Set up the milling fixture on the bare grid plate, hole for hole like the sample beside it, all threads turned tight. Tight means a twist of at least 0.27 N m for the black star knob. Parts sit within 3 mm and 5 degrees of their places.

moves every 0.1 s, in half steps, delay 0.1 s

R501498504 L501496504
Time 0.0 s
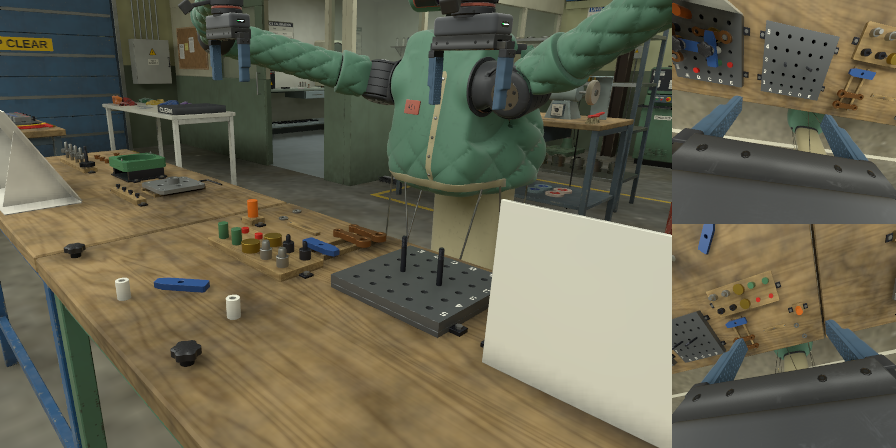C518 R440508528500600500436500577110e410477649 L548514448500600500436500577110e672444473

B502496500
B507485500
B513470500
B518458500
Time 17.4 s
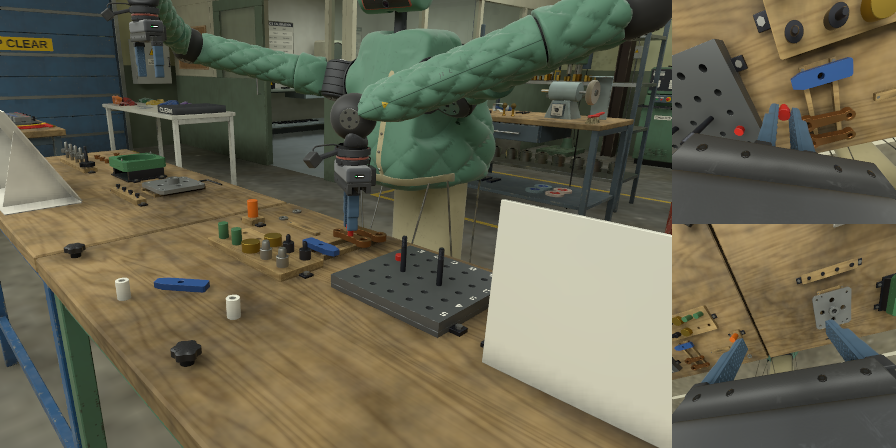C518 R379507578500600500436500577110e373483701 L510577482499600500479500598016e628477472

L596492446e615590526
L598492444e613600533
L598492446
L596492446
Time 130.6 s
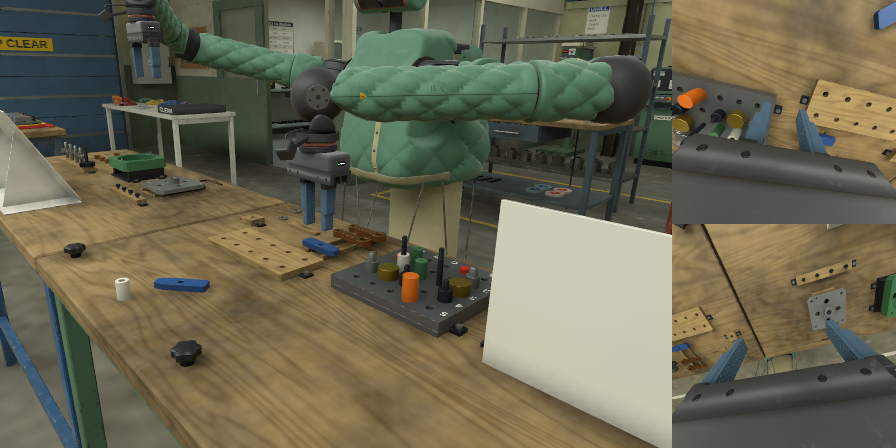C518 R376508582500600500436500577110e370483705 L484566451500600500432500573036e610506466

L378506489
L380510490
L382508490
L382508490e363502500
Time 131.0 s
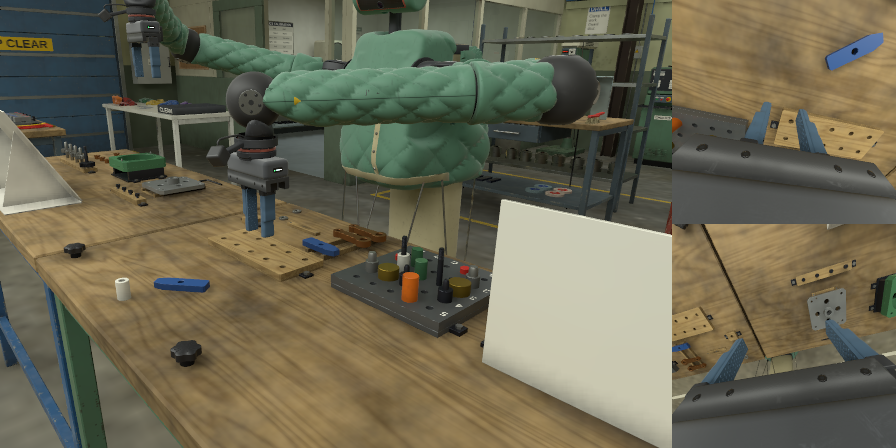C518 R376507582500600500436500577110e370483705 L459568448500600500432500573036e586507463

L380508490
L381506488
L383510488
L380510490e356510527
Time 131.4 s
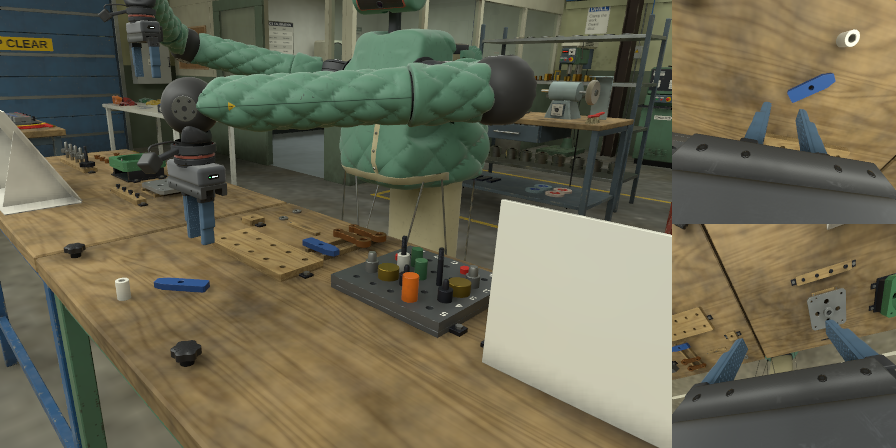C518 R376507582500600500436500577110e370482705 L434570445500600500432500573036e560507464

L384514491
L389520490
L410536490
L434552492
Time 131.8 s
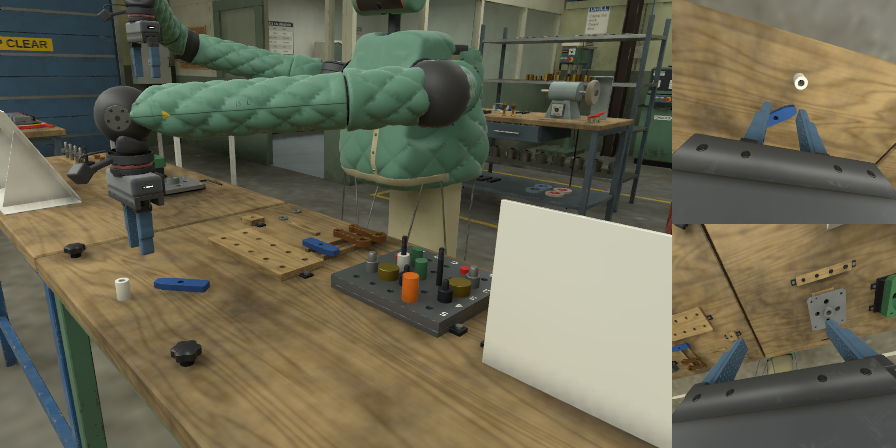C518 R375507582500600500436500577110e370483705 L411575442500600500432500573036e537510469

L468548495
L490532497
L502516499e474514511
L504504499
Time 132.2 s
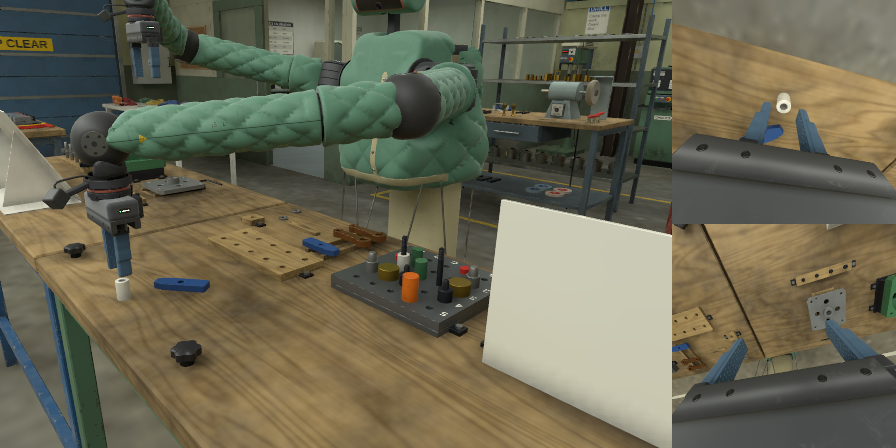C518 R376507582500600500436500577110e370482706 L407583441500600500432500573036e531514471

hold
hold
hold
hold
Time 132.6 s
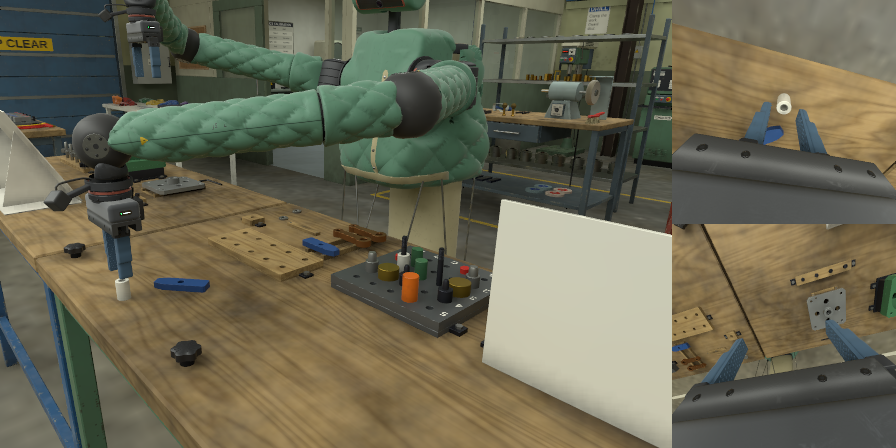C518 R375507583500600500436500577110e370482706 L407583441500600500432500573036e531513471

L504498499
L505498497
hold
hold
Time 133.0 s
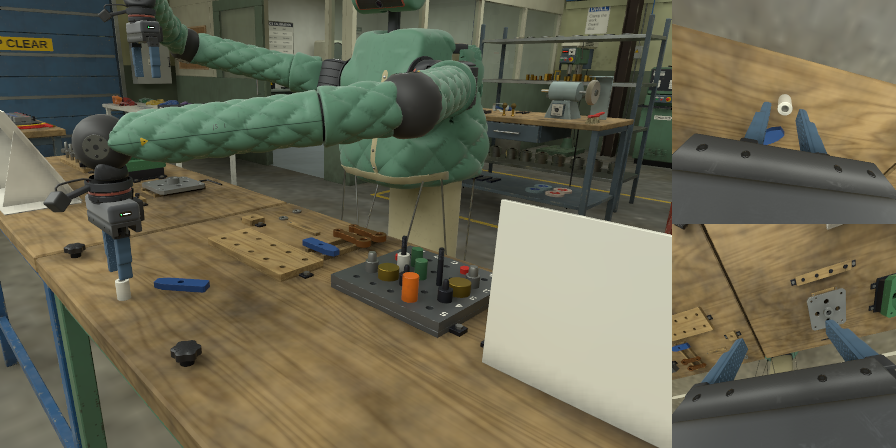C518 R376507582500600500436500577110e370482706 L407584441500600500432500573036e531514471

hold
L501514502
L503530503
L504538501
L504530501500500500493
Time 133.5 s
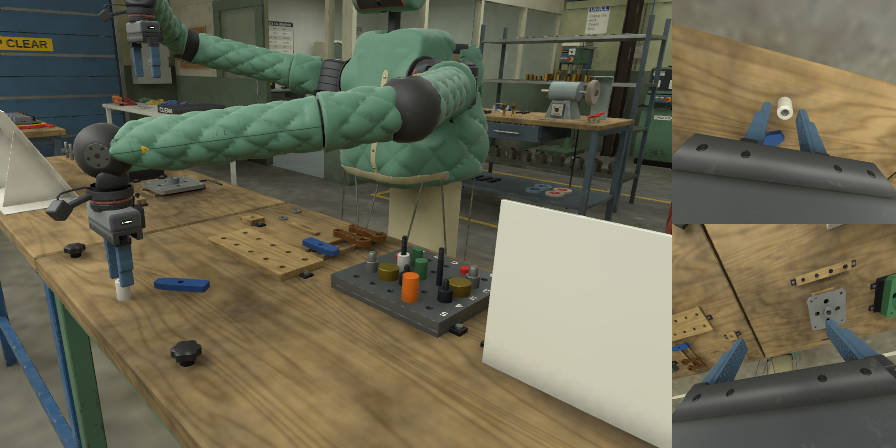C518 R375507582500600500436500577110e370482706 L407589441500600500432500573036e531516471

L502516501
L501504502
L501498502
L503498503500500500471
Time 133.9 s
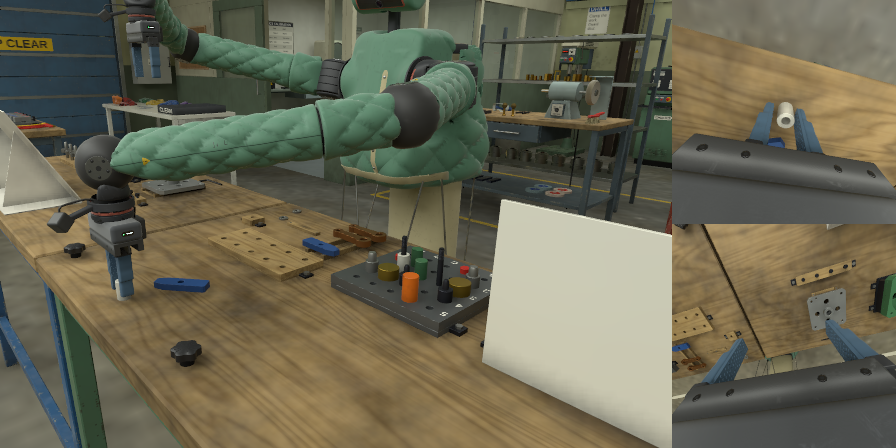C518 R376507582500600500436500577110e370482706 L407592441500600500432500573029e531518472

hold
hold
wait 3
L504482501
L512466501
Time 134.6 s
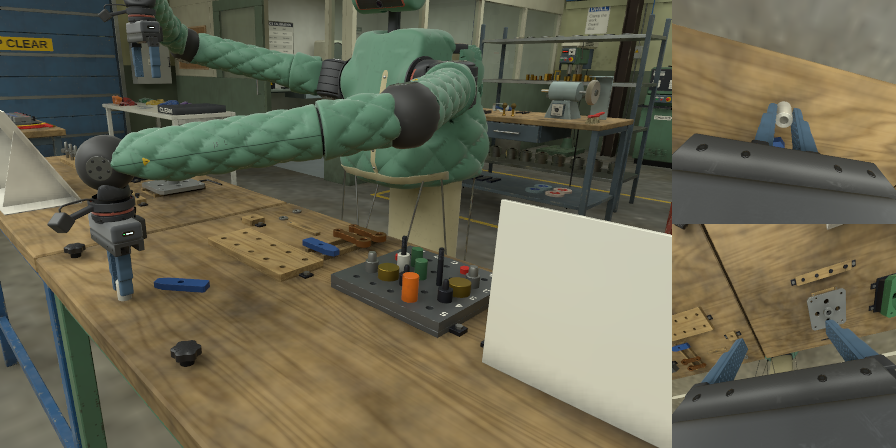C518 R375507582500600500436500577110e370482706 L407591441500600500432500573021e531518472

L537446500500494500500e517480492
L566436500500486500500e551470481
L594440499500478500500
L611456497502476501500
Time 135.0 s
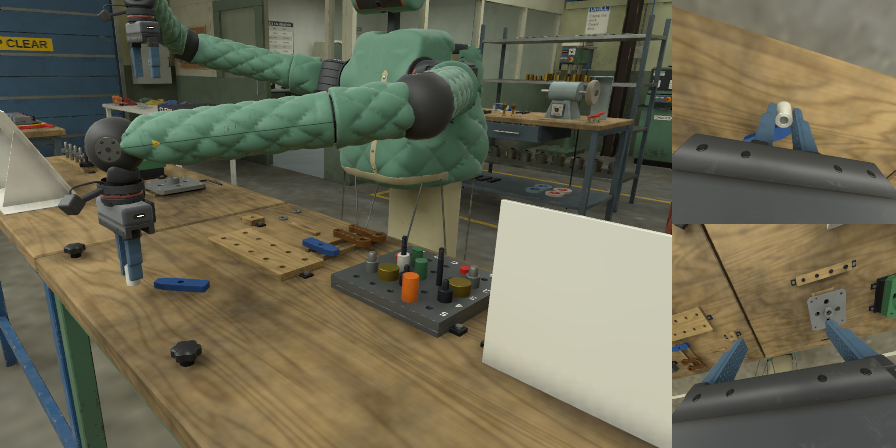C518 R375508582500600500436500577110e370483705 L416581441500600499427501569022e544511467

L619468498502474501500
L623476499502472501500
L620478500501472498500e597492485
L619478498501474498500e598494490
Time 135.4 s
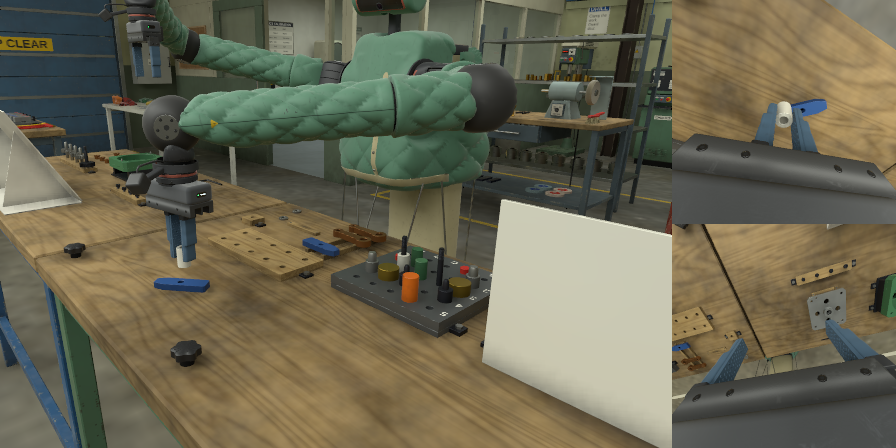C518 R376507582500600500436500577110e370483705 L440575441499600499416500554021e569509463

Re495504486 L623476499501474498500e601494495
L622482501502474499500e602502499
L622478501502472501500e603502503
L622474501502472501500e604498508
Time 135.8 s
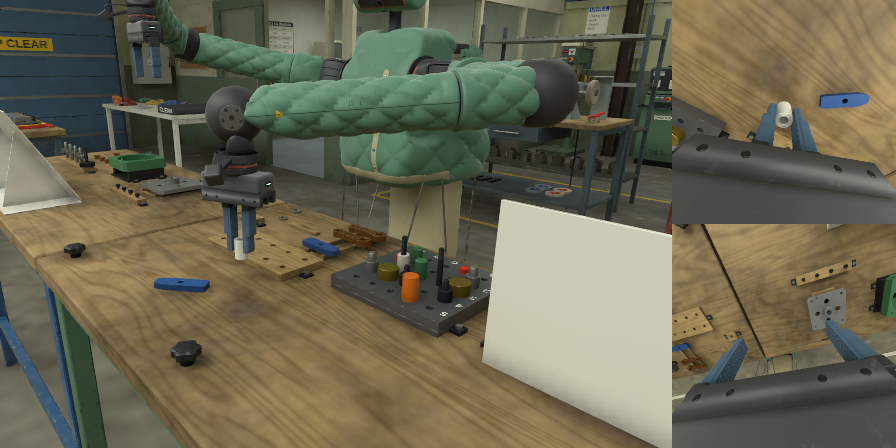C518 R376507582500600500436500577110e370482705 L464572441500600499407500537021e594507463

L620476502501474498500e598502513
L620476500501474498500e597502516
L618476501501474498500e596504520
L618474499500474500500e593498526
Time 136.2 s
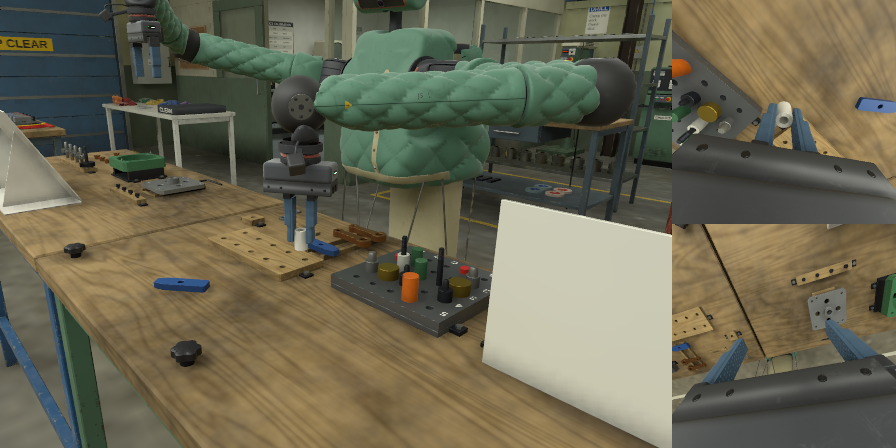C518 R376507582500600500436500577110e370482705 L489567442500600499402500519021e617507468

L618478501500474500500
L622476501500472500500
L618474501501472498500
L620476500501472498500
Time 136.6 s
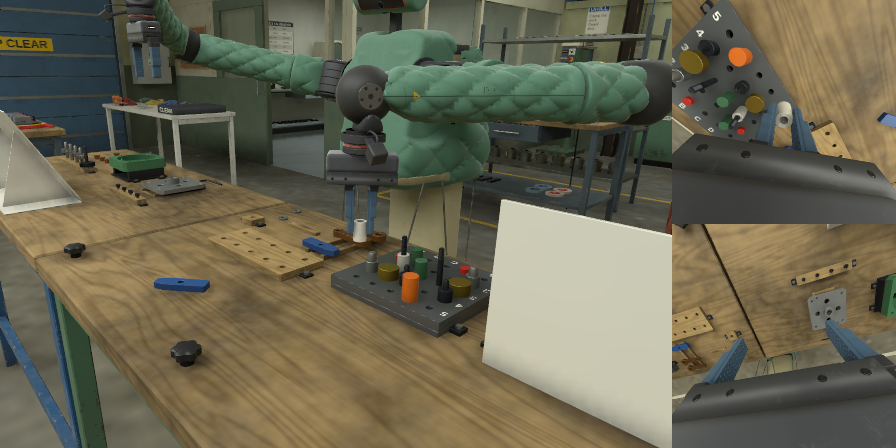C518 R376507582500600500436500577110e370483705 L513563442499600499400499500021e639509477

L616480501501474498500
L608484501500476500500
L587504501500482500500
L562522502500486500500
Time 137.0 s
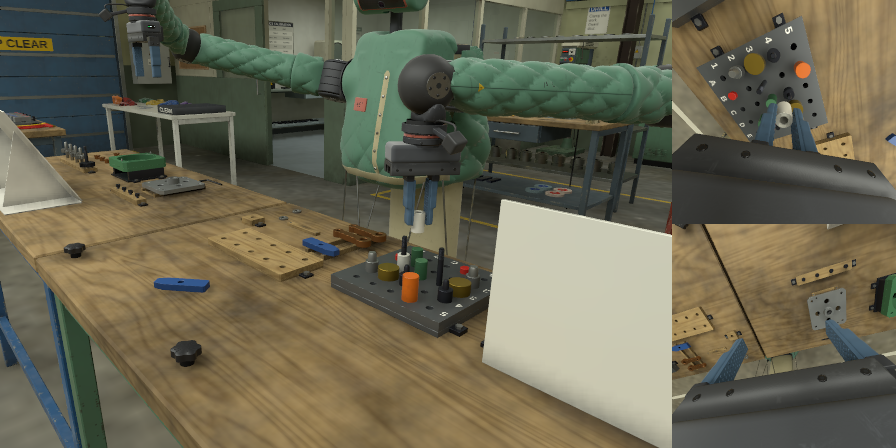C518 R376507582500600500436500577110e370483705 L536560442500600499402500482021e657511487

L531532502
L512528503
L501516502
L499502502500500500500
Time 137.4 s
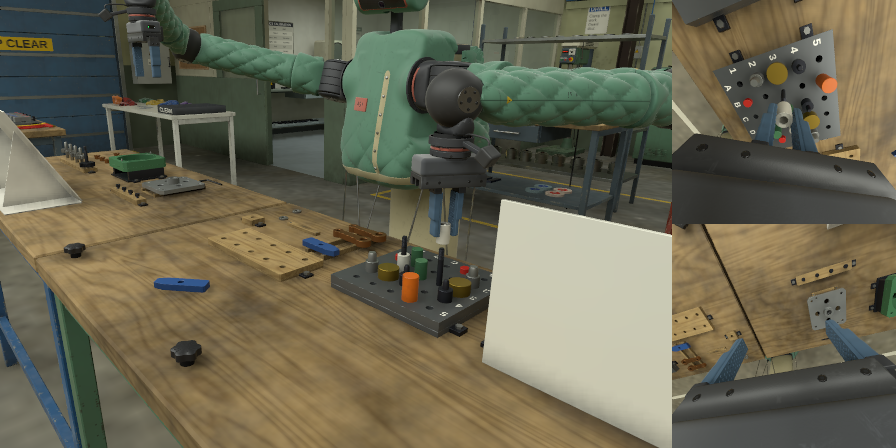C518 R376507582500600500436500577110e370483705 L542567442500600499402500478021e660512489

hold
hold
hold
L501496504
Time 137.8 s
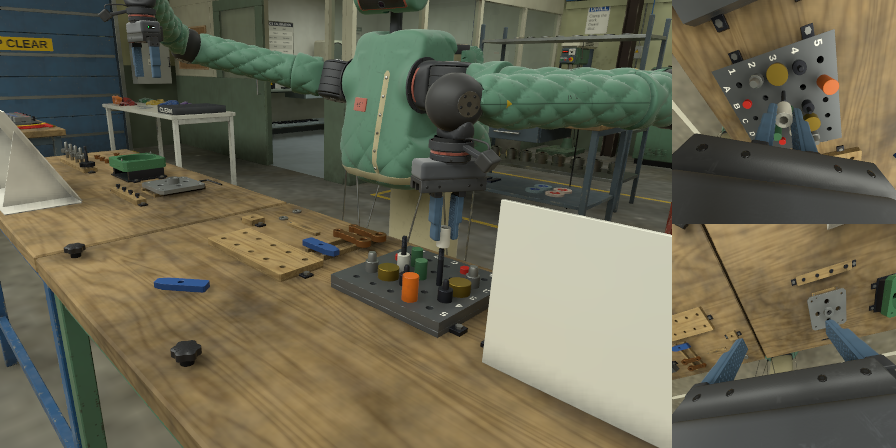C518 R376507582500600500436500577110e370483705 L542567442500600499402500478021e660512489

L498496506
hold
hold
hold
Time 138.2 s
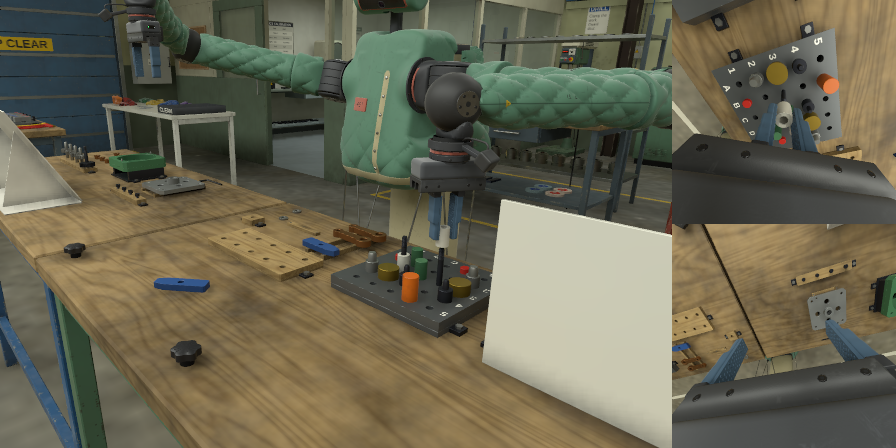C518 R376507582500600500436500577110e370483705 L542567443500600499402500478021e660511489

hold
L499498502
L499502502
L499506502
L501508504
L501508504
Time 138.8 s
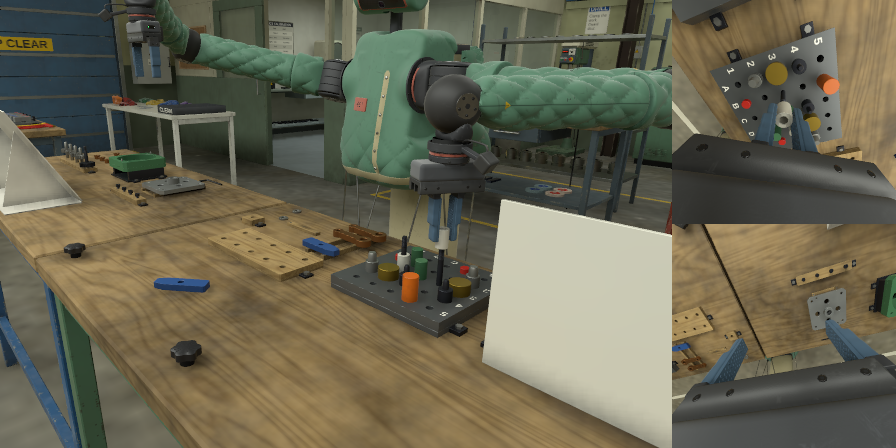C518 R376507582500600500436500577110e370483705 L542568442500600499402500478021e660512489

hold
hold
L499496502
hold
